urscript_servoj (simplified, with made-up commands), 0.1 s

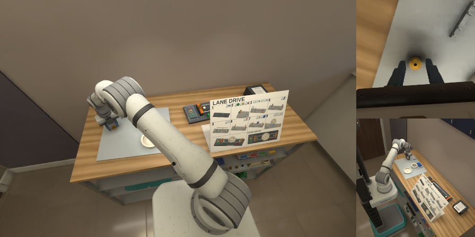R joints -42 62 68 0 50 13, 568 452 31, 0 0 -100, 48 -88 1, 40. Torso joints 598. Base. Head -9 52. Camera -1 139 763, 61 -9 -78, -15 -99 0
servoj([-0.7282, 1.0834, 1.1822, -0.0073, 0.8744, 0.2304])
rq_move(161)
set_torso([0.598])
set_base([0.000, 0.000, 0.0000])
set_head([-0.1511, 0.9002])

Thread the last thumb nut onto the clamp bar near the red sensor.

servoj([-0.7281, 1.0933, 1.1806, -0.0073, 0.8646, 0.2305])
set_base([0.000, 0.000, -0.0003])
set_head([-0.1539, 0.8992])
